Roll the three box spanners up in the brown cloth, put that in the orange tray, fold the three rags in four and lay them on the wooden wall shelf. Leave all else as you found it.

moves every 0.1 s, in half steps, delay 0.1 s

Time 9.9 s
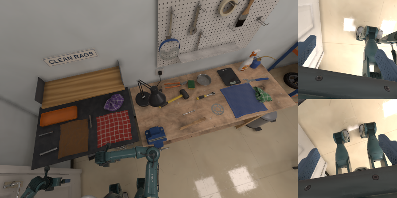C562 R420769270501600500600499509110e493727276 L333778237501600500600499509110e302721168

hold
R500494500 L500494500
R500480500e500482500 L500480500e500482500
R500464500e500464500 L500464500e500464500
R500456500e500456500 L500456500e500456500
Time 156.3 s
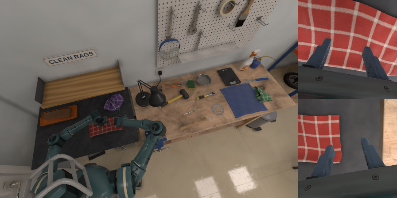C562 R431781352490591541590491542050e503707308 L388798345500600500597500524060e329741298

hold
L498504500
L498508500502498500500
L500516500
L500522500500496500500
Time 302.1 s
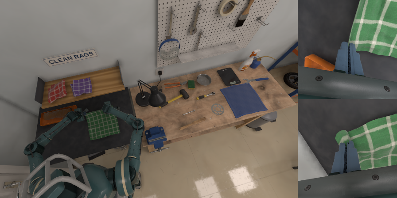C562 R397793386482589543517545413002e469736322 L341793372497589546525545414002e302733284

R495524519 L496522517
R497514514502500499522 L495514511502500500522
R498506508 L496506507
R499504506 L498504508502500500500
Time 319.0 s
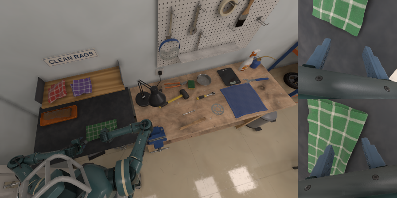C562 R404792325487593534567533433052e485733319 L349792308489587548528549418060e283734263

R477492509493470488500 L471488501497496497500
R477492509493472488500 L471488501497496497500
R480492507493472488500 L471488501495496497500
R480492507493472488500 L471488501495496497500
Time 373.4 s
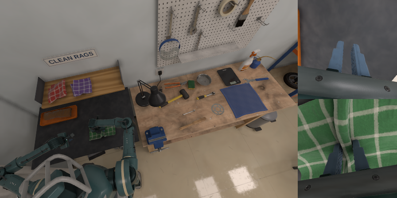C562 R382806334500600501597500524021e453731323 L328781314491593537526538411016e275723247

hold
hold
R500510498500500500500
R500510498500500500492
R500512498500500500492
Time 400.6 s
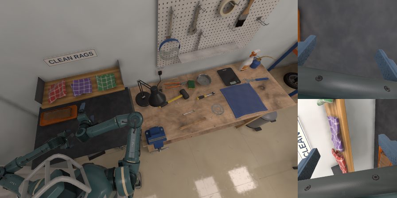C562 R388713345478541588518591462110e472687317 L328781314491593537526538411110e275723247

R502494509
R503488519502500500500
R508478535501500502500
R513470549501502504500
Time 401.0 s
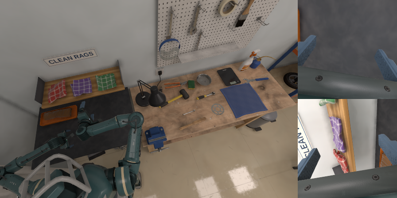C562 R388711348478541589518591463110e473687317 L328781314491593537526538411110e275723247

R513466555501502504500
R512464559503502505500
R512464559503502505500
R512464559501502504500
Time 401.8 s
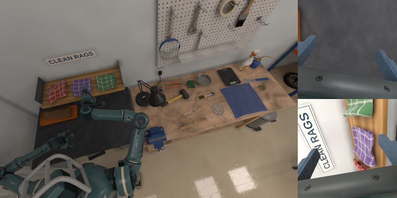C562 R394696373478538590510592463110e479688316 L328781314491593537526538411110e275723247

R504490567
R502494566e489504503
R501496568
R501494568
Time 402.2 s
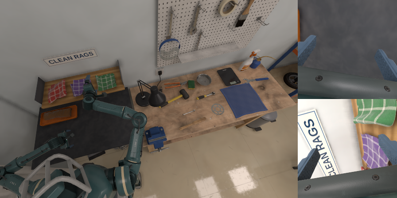C562 R395694388478538590509593464110e477690317 L328781314491593537526538411110e275723247

R500496568
R500496568
R500498568
R498500567
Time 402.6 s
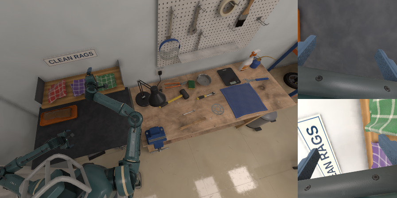C562 R395693405478538590509593463110e469692319 L328781314491593537526538411110e275723247

R494504565
R489506559
R489508543
R493504527
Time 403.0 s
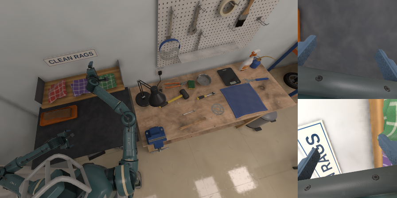C562 R393694417478538590509593463110e461694320 L328781314490593537526538411110e275723247

R497502512
hold
hold
hold
hold
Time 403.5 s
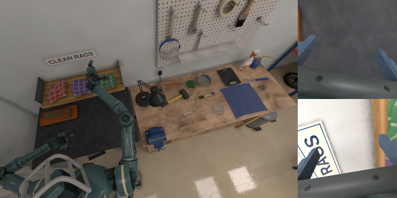C562 R393695419478537590509593464110e457695320 L328781314491593537526538411110e275723247

R500502500
R498506500
R498510501
R498512501
R496512499
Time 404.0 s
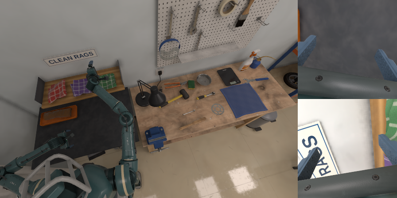C562 R392696420478537590509593464110e457695321 L328781314491593537526538411110e275723247

R497510497
R498510500
R498510500
R496510499
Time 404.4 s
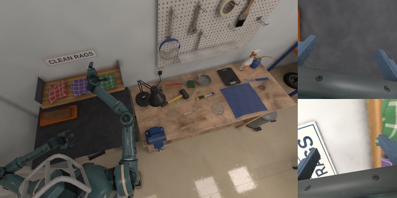C562 R392699419478537590509593464110e458696321 L328781314491593537526538411110e275723247

R494510499
R494512499
R494510499
R494510499
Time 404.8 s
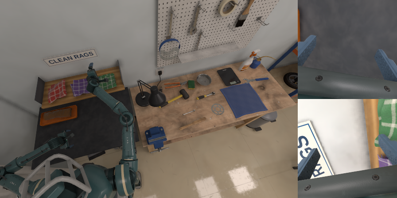C562 R391701419478537590509593464110e458698321 L328781314491593537526538411110e275723247

R492510498
R492510498
R494508499
R494508499
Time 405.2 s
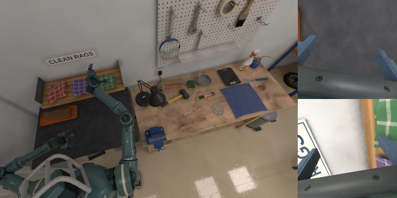C562 R389703419478537590509593464110e457698321 L328781314491593537526538411110e275723247

R494508499
R494510499
R494510499
R494508499
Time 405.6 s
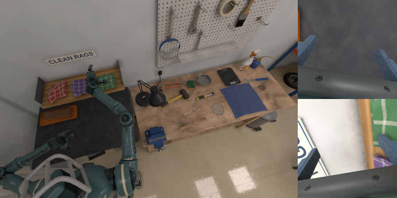C562 R388705419478537590509593464110e456699322 L328781314491593537526538411110e275723247

R494508499
R496506499
hold
hold
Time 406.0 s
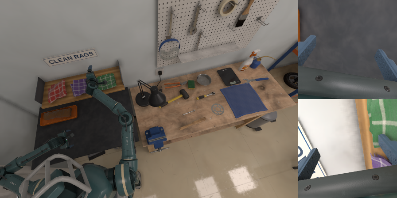C562 R387706418478537590509593464110e456700322 L328781314491593537526538411110e275723247

R500492498
R501480496
R502464492
R501452488500500502500
R504452476
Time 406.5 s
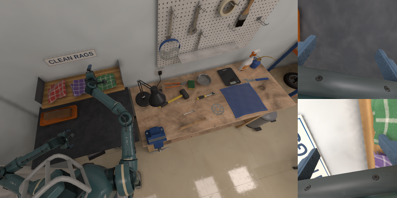C562 R387702417478537590509593464110e456698321 L328781314491593537526538411110e275723247

R504462466
R505476454
R503492445
R504498441
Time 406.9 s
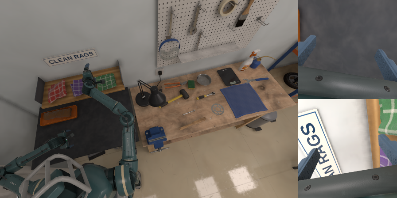C562 R388694410477537590508593464110e460693320 L328781314491593537526538411110e275723247

R503500439
R503500439
R503502439
R505502439e527484490
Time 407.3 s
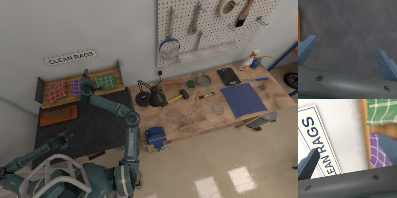C562 R389694395478537590508593464110e470691318 L328781314491593537526538411110e275723247

R505500439
R503500439
R501504438
R499510440499500498500
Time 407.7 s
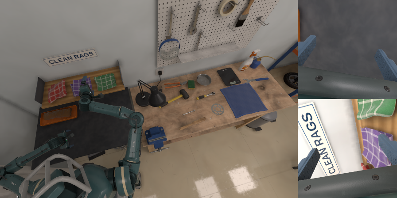C562 R389694383478537590508593464110e473688317 L328781314491593537526538411110e275723247

R498516442
R496520443499500498500
R495522445499498496500
R494522443499498496500
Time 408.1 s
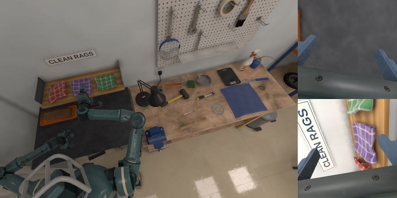C562 R389697370478538590510593463110e475687316 L328781314491593537526538411110e275723247

R494522443499498496500
R494524443
R494524443497500495500
R493522445
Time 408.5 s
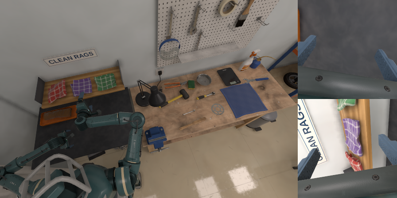C562 R388702357478539590513592464110e474686316 L328781314491593537526538411110e275723247

R494520449499498498500
R497516462499498498500e491490496
R498510477
R499506489
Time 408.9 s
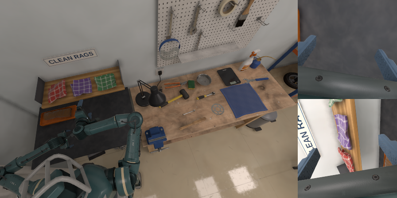C562 R386706346478540589516591462110e471684315 L328781314491593537526538411110e275723247

R499502496
R500500500
hold
hold
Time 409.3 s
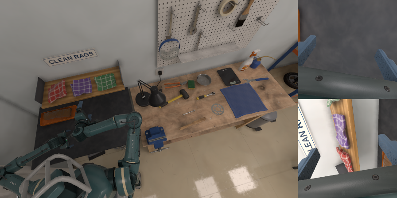C562 R386707345478541589516591462110e471684315 L328781314491593537526538411110e275723247

hold
hold
hold
hold
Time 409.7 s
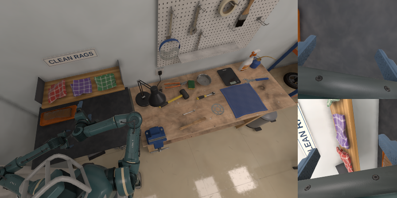C562 R386707345478541589516591462110e471684315 L328781314491593537526538411110e275723247

hold
hold
hold
hold
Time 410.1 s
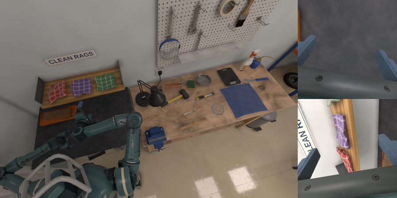C562 R386707345478541589516591462110e471684315 L328781314491593537526538411110e275723247

done
